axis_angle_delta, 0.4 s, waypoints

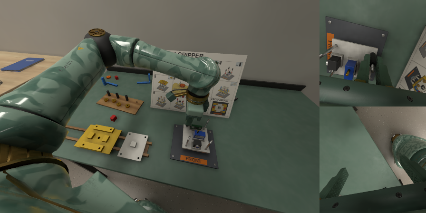R 387 -350 197, 1 0 -100, -100 5 -1, 110. L 474 61 89, 0 0 -100, 96 29 -1, 13. Base. Head 29 46. Camera 185 38 445, 61 33 -72, 48 -88 0

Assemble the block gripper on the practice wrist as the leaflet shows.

right position: 0.0 0.0 0.0
left position: 0.0 0.0 -1.3; rotation: 0.67 -0.73 -0.13 0.2; gripper: 0.0
head: -0.1 0.1
